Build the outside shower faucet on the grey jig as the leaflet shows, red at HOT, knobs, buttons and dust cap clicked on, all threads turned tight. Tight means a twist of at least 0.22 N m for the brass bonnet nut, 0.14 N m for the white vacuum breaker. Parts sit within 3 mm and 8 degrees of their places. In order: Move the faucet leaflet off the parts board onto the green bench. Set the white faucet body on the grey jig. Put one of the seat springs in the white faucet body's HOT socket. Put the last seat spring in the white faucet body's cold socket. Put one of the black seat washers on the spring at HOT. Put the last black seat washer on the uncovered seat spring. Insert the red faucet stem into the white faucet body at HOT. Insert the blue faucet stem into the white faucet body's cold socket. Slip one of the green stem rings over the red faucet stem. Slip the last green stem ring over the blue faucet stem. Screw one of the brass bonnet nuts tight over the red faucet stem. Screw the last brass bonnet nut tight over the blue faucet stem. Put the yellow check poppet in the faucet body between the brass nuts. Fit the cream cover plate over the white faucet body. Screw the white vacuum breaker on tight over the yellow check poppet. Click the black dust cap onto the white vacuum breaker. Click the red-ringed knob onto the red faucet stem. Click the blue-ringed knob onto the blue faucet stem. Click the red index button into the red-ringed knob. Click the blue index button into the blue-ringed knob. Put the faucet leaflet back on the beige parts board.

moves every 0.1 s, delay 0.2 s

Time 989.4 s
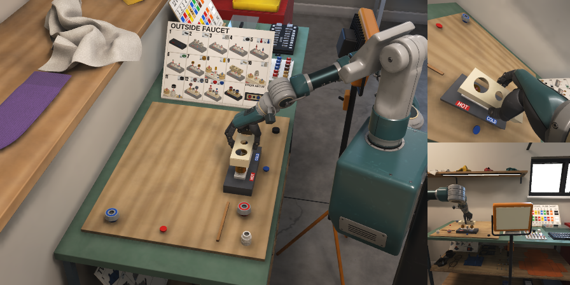C537 R522755585499600499402499522053t515512624i524579625m507580625r490543556l478542551e625682591

R501509498
R501510499
R501512498
R501513498
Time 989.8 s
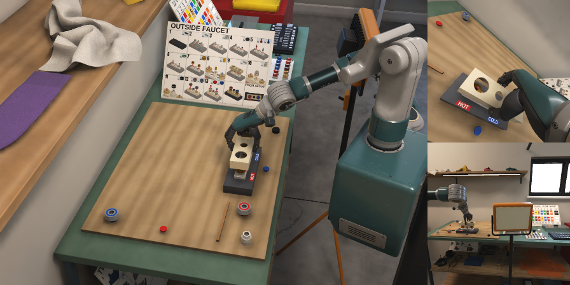C537 R522759585499600499402499521053t515512624i524579625m507580625r490543556l478542551e624682592

R500513498
R500511499
R500508499
R501505498
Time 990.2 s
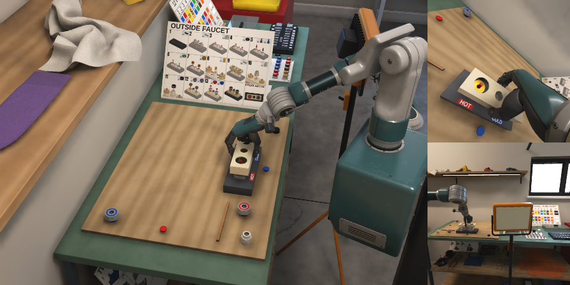C537 R522764585499600499402499521053t515512624i524579625m507580625r490543556l478542551e622683592

R501502498
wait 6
R500500498
hold
hold
R500501498
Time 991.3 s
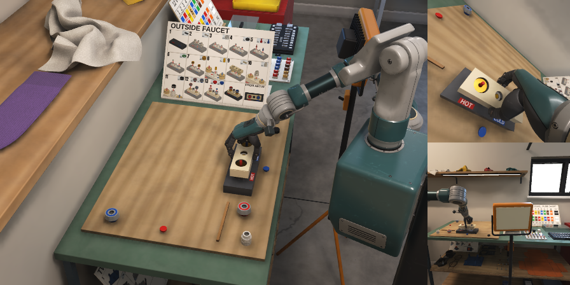C537 R522766585499600499402499522053t515512624i524579625m507580625r490543556l478542551e622684592

Rt502519498m499491499
R500501498
R500501498501501500500
R500503498
R500504498
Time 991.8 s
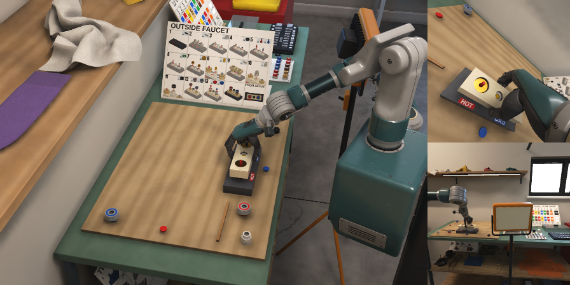C537 R522766585499600499402499522053t516512625i524579625m506579625r490543556l478542551e621684592

R500504499
R500504499
R500504499
R501505499
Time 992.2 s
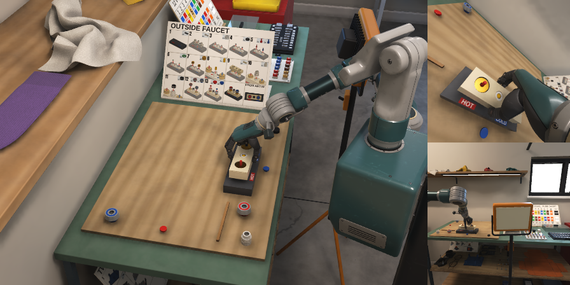C537 R522768585499600500403499522053t516511625i524579625m506579626r490543556l478542551e621685592

R500499499
R500499499
hold
hold
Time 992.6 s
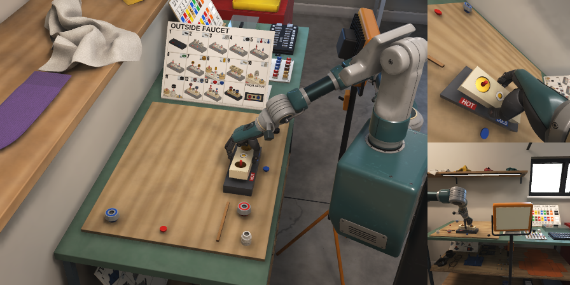C537 R522768585499600500403499522053t516511625i524579625m506579626r490543556l478542551e620685592

hold
hold
R501499499t500519498
hold
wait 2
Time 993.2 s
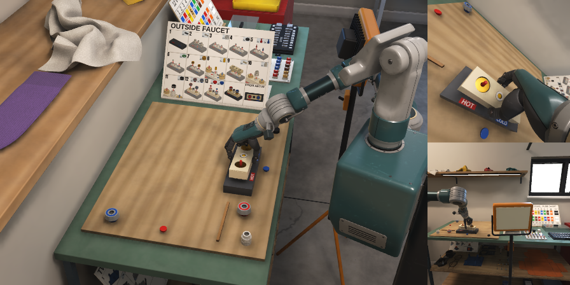C537 R522768585499600500403499522053t516511625i524579625m506579626r490543556l478542551e621685592

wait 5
R500498498
hold
R501498498499499500500t499519498
R501499498498497502500
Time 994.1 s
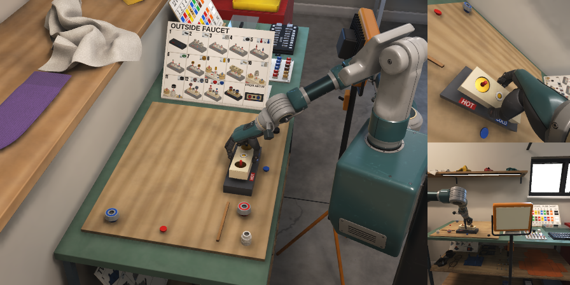C537 R522768585499600500403499522053t516511625i524579625m506579626r490543556l478542551e621685592

R501499499498497503500
hold
hold
R500502498
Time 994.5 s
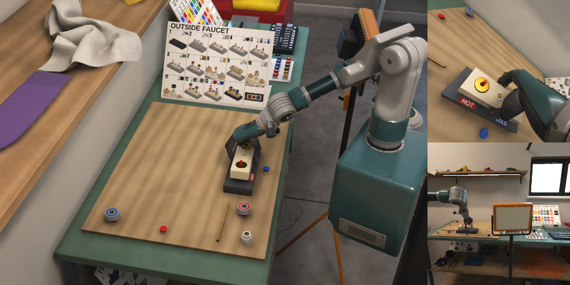C537 R522768585496600498402497519053t515511625i524579625m506579626r490543556l478542551e622685592

R500504498
R500504498
R501504499
R501504499
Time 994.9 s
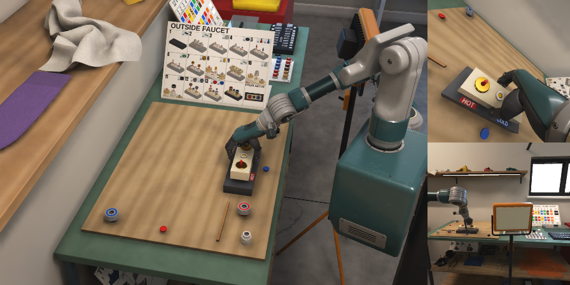C537 R522769584497600497402497520053t515511625i524579625m506579626r490543556l478542551e622686592

R500504498
R500504498
hold
R500499498
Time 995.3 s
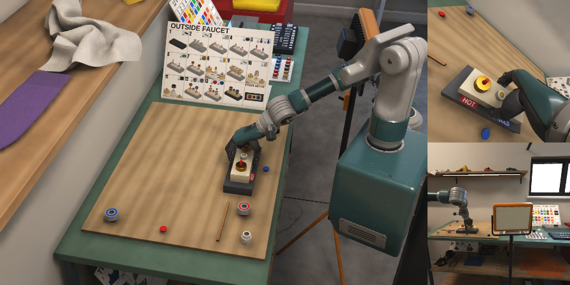C537 R522771585496600498402497520053t515511625i524579625m506579626r490543556l478542551e621686592

hold
hold
hold
hold
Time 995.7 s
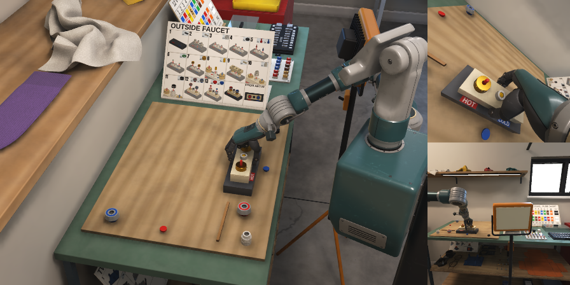C537 R522771585497600498402497520053t515511625i524579625m506579626r490543556l478542551e621686592

hold
Rt501517498i500493500m500492498
R501500498t500508499i500497500m500496499
Rt500499500i500500499m500501500
Rt500499500i500501500
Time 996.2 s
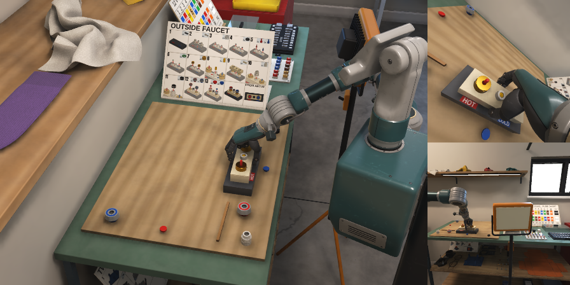C537 R522771584497600498402497520053t515511625i524579625m506579625r490543556l478542551e621686592

Rt500498500i500502500m500501500
Rt500498500i500502500m500502500
Rt500496500i500503500m500504500
Rt500498500i500504500m500505500r500500503l500499504
Rr500499504l500499503
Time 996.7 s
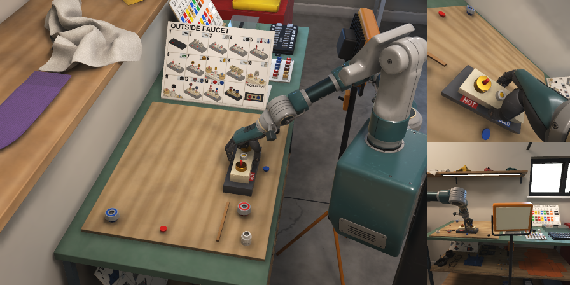C537 R522771584497600497402497519059t515508624i524582625m506582626r490543556l478542551e621686592

Rt500501500r500498507l501498506
Rr500499504l501499503
Rr500500503l500500503
R500499499r500500502l500500502
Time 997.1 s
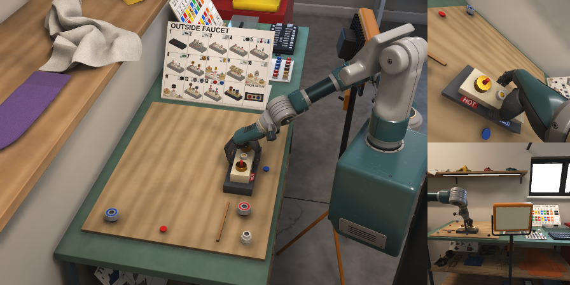C537 R522771584497600497402497519064t514507624i524586625m506586625r490541562l478540556e621686592

R500493499l501499502
R500486498r500500502l501499502
R500480498r500500502
R500479498
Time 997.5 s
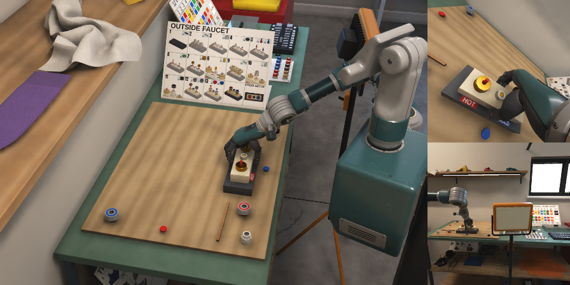C537 R522769585496600497402497519064t514507624i524586625m506586625r490541564l479539559e622685592

R500484498r500499501
hold
R500498499
hold
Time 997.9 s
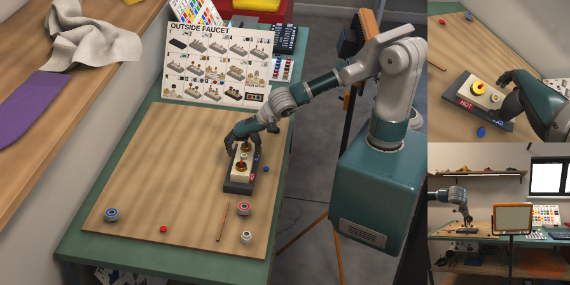C537 R522762584496600498402497519064t514507624i524586625m506586625r490540566l479539559e624684592

hold
hold
R500491497500499500500t501503500i499495500m500496500
R500482493500497500500t501509500i499494500m500490500
R501478482500495500500t500511500m500489500
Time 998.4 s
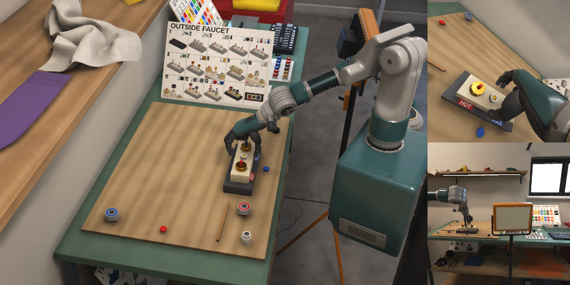C537 R522762585497600498402497519063t514507624i524585625m506586625r490540566l479539559e624684592

R502481469500493499500t500504500i500495500m500495500
R502487458500490499500t500503500i500495500m500497500
R501492450500488500500t500499500i501500500e493494501
R501497446500487500500t500505499i500499500m500496499r500500499l500500499e489496502
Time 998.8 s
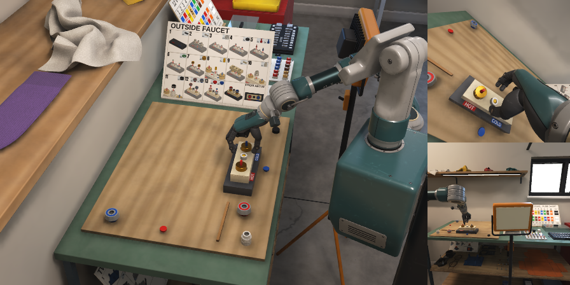C537 R523754577497600497401498512046t515516625i523578625m506576626r490540566l479539559e626682591

R501499445501486499500t500502500i500498500m501500500r499500500l500501500e484497503
R502500445501485499500t500504499m500498499e481498503
R503499445500484499500t500499500m500501500l500500501
R503499445500484500500t500499500m500501500
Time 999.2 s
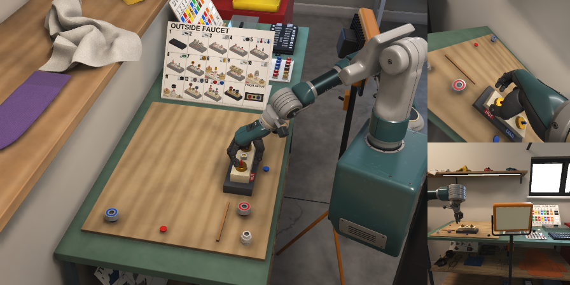C537 R523753556498600498400498493041t515519624i524576625m506574625r490540566l479539559e619680592

R502500446500484500500r501500500
R502500446500485500500
R502502446500486500500
R501506450501487500500
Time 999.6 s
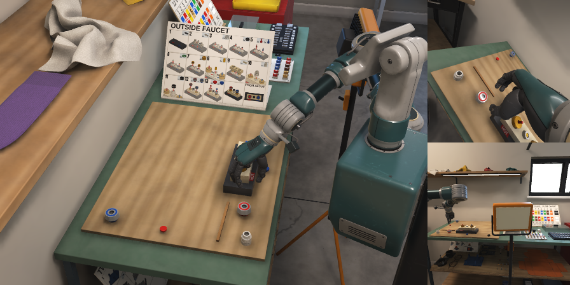C537 R525753534499600498404499471041t515519624i524575625m506575625r490540566l478539560e607680593

R499512455501488500500e458506495
R497519465500490500500e463511493
R496523474500492500500e472516495
R497525484500494500500
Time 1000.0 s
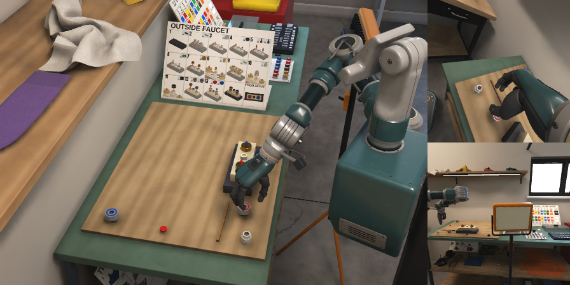C537 R525757515500600500411500454041t515519624i524575625m506575625r490540566l479539560e590683591

R497523490500495500500
R497520494500497500500
R497515496500498500500
R498508498
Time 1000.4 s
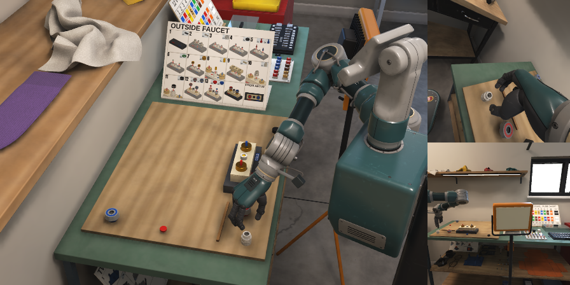C537 R523766510500600499415500447041t515519624i524575625m506575625r490540566l479539560e584690589

R500503499
hold
hold
hold
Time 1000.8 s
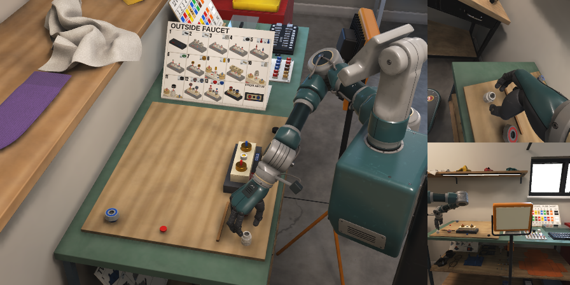C537 R523770509500600499416500446041t515519624i524575625m506575625r490540566l479539560e583691589

R498506496
R498513495
R498517494
R499516496t500502500i500498500m500498500
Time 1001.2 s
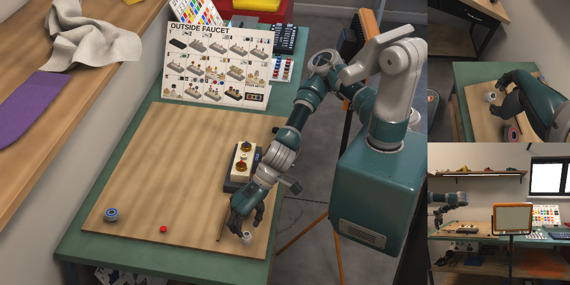C537 R522772508500600499416500446041t515519624i524575625m506575625r490540566l479539560e582694588

R500513497t500505500i500496500m500495500
R500509498i500496500
R500505499t500504500i500496500m500495500
Rt500503500i500496500m500495500
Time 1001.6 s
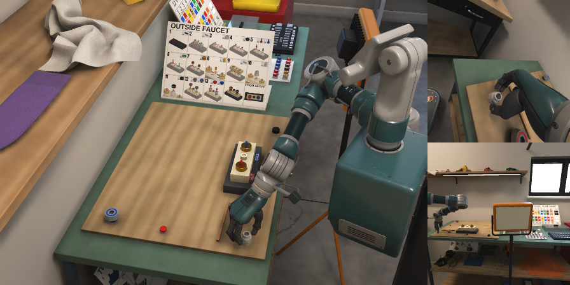C537 R522777508500600499416500446034t515522624i524571625m506571625r490540566l479539560e581698588

Rt500503500i500496500m500495500
Rt500504500i500496500m500495500
Rt500504500i500496500m500495500
Rt500499500i500496500m500501500
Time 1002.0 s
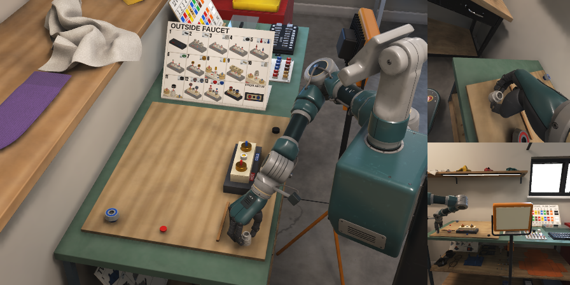C537 R522778508500600499416500446026t515525624i523567625m506565625r490540566l479539560e581698588

Ri500495500m500501500
Rt500505499i500499500m500497499
Rt501512498i500498499m500494498r500500498l500500498
Rt501511498r500500497l501500497
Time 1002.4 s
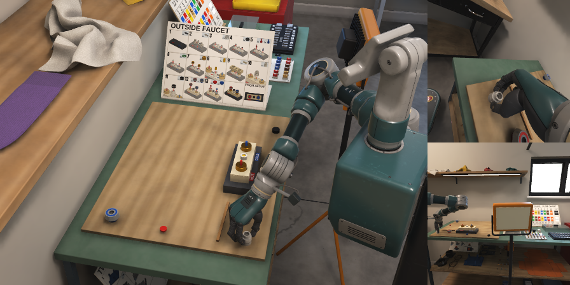C537 R522778508500600499416500446025t515524624i524563626m506565625r490540566l479539560e581698588

Rt501508498m500496499
Rt501509498i499497499m500495498r500500497l501501497
Rt501510498i499496499m499494498r500500497
R500494498l500500498
R500485498501502500500t500511498r500500497l500500498
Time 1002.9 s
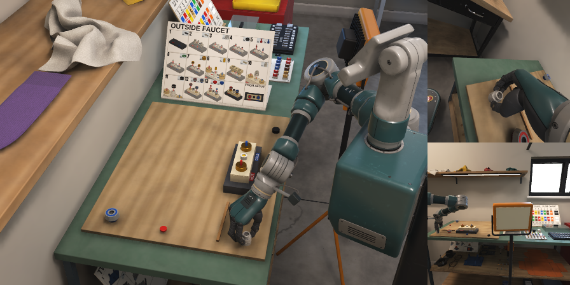C537 R522778508500600499416500446023t516527624i524564625m507564625r491540562l479540556e581698588

R500473499501506500500i499495499m500494498l500500498
R500463500500509500500r499500497l500501498
R500456506500512501500t501511497r499501498l500501498
R500453517500515500500t501512496i499495498m500493497e519469508
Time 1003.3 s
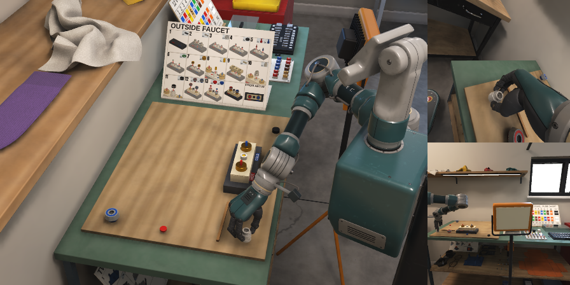C537 R522771508500600500413500451022t515527625i524564625m506564625r491540559l479540554e582694588

R501460531500517500500t501514496i499494498m500492497r500501499l500501498
R501473543500518500500r500501499
R502486551501519500500
R501494554501520500500r500501499
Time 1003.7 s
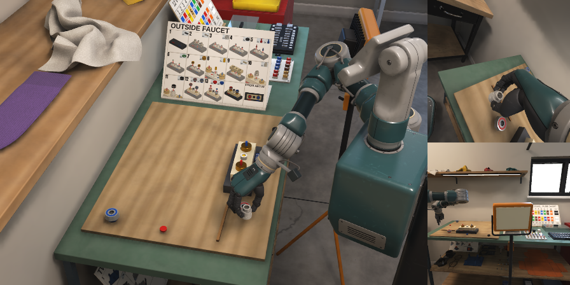C537 R522754517500600499405499470022t515527624i523564625m506564625r490541557l478541551e594684592

R501498554501520500500
R501500553501520500500
R501500554501520500500r500502499e531497499
R501500554500520500500
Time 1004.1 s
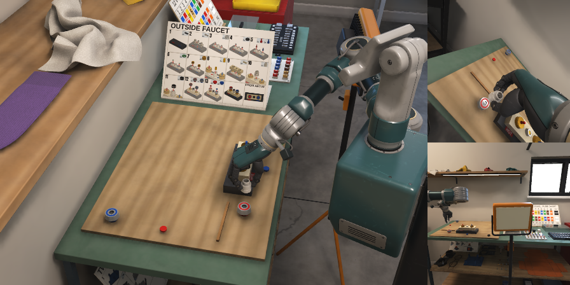C537 R522751539499600500400499497022t515527624i523564625m506564625r490542556l478542551e610684593

R501500553500519500500
R502500551501517499500
R502500548501515499500
R501500543501513500500
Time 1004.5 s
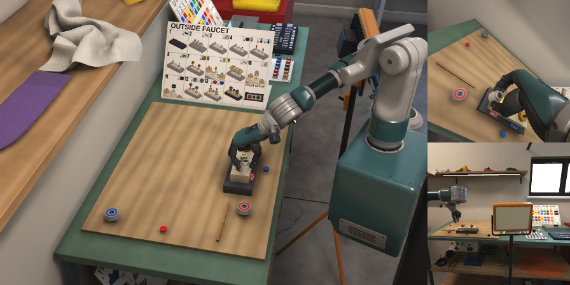C537 R522752561499600499403500524022t515527624i523564625m506564625r490543555l478542551e619683592

R500502536501510500500
R500503530501508500500
R499505522501506500500
R499508514501504500500
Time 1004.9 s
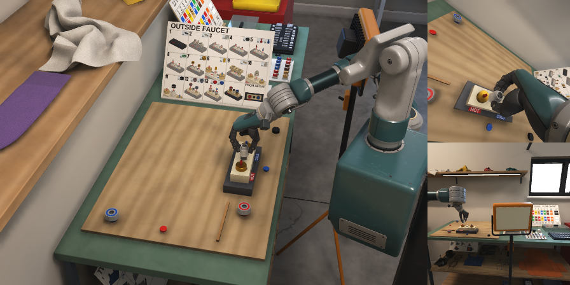C537 R522752578500600500408500540022t515527624i523564625m506564625r490543555l478542551e623684592

R499508507500502500500
R499505502500501500500
hold
R500499498
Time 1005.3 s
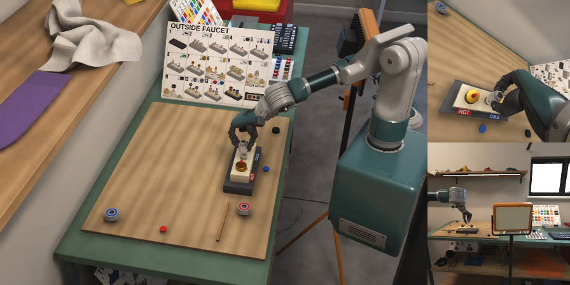C537 R522755584500600500410500545022t515527624i523564625m506564625r490543555l478542551e622685592

hold
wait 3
R501500498
R503502498500500501500
R504504497
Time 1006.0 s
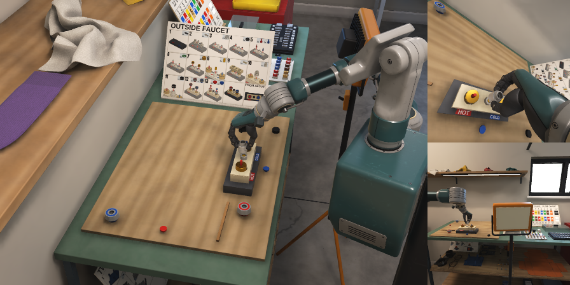C537 R521755584500600500411500545022t515527624i523564625m506564625r490543555l478542551e622685592

R504505498
R502505498
R501506499
R500506498
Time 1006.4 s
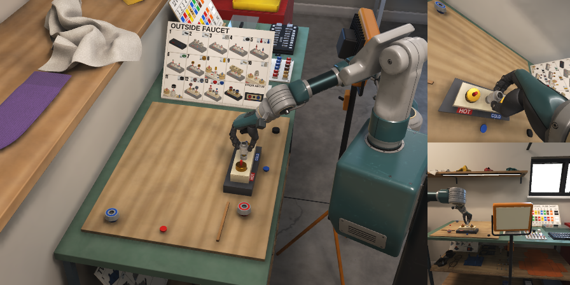C537 R523757584499600500411499545022t515527624i523564625m506564625r490543555l478542551e623686592

R501506498
R501505498
R500504499
R500504499
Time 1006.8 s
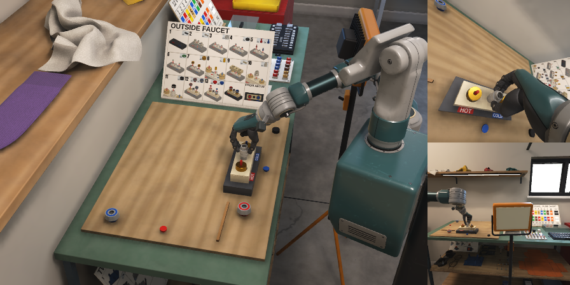C537 R523760584499600500411499545022t515527624i523564625m506564625r490543555l478542551e623687592

R500505499
R500505498
R501504498
R500499499
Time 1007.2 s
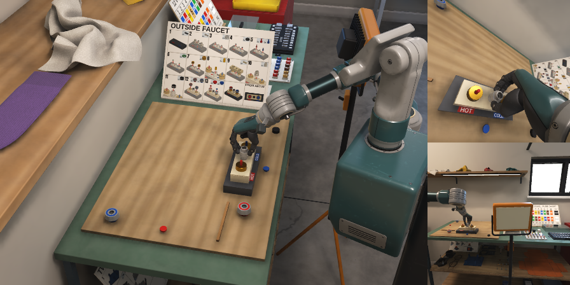C537 R522761584499600500411499545022t515527624i523564625m506564625r490543555l478542551e622687592

hold
R500500498
R501500498
hold
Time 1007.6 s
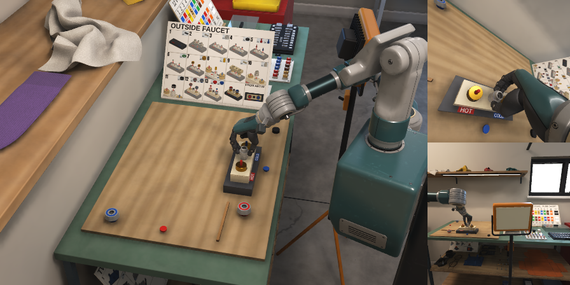C537 R522761584499600500411499545022t515527624i523564625m506564625r490543555l478542551e622687592

hold
R501500498501509501500
R501500498501520501500t502516496i499493498m500491497
R501500498501536500500
R501500499500549500500
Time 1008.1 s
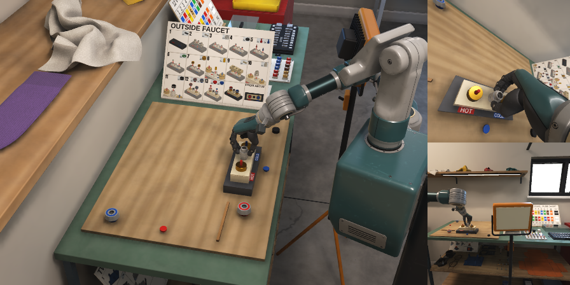C537 R523761584499600501414498551021t515527624i524564625m506564625r490543555l478542551e621688592

R500500499501557501500e450506502
R500500499501559501500
R501499498501559500500
R501499498500559500500
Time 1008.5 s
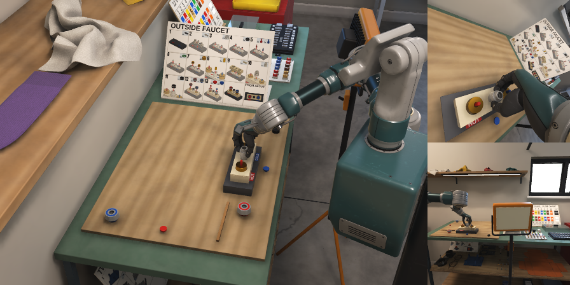C537 R523761584498600501465499594021t515528624i524564625m507564625r490543555l478542551e603690593

R501500498500559500500e453502491
R501500498500559500500e452484489
R501499498501558499500e455473488
R501499498501558499500
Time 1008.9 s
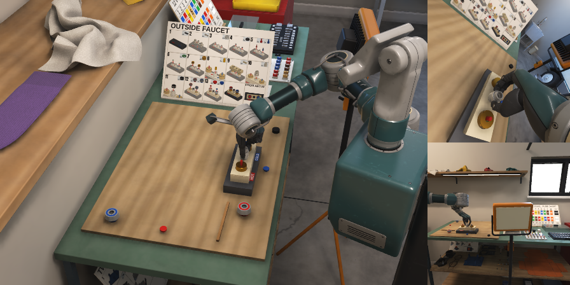C537 R523762584498600501544500590021t515528624i524564625m507564625r490543555l478542551e584691589

R501499498500558500500
R501500498500558501500
R501500498500558501500
R500500498501558500500e490483496
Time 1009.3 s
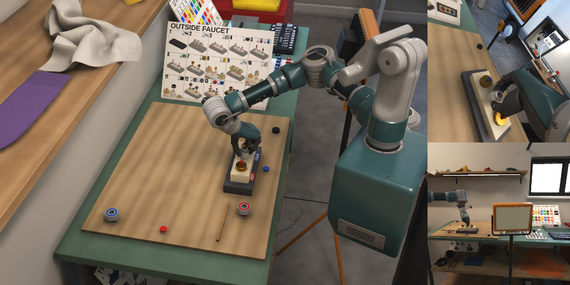C537 R523762584500600501596500530021t515527624i524564625m507564626r490543555l478542551e575690586

R501500498500558500500
R500499498501558501500
R502501498500558501500
R501501499501558501500
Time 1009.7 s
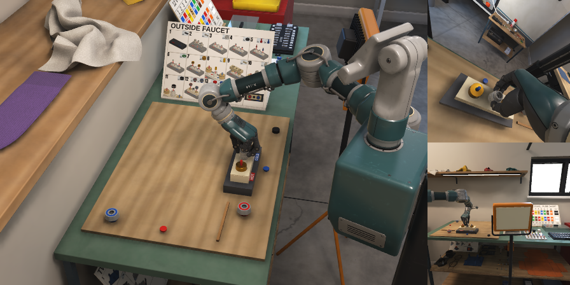C537 R522762583501600501587500451021t515527624i524564625m507563625r490544555l478542551e576687586

R501501498501558501500t503517495m499491496
R501501498501558501500e544501512
R501501498500558501500
R501501498501559501500
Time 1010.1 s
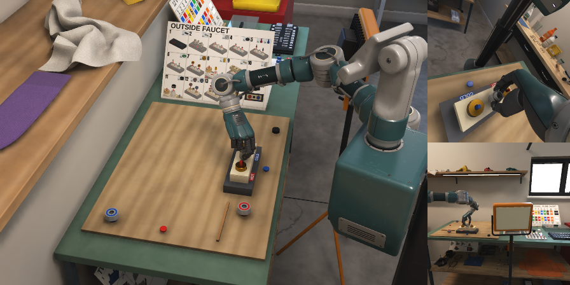C537 R522761584500600500525500403021t515527624i524563625m506563625r490544555l478542551e590689591

R501501498501559501500
R502501498501557502500e551491502
R502501498501548502500
R501501498501536501500t502513497i499495499m500494498
